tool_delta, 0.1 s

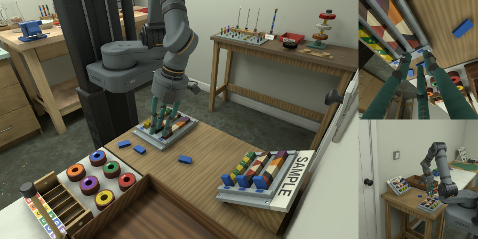R -73 464 575, -25 97 -2, 85 21 -49, 33. Base. Camera 531, -1 59 80, 100 1 0

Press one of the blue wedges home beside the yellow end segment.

R485494504518504532499 B500500500
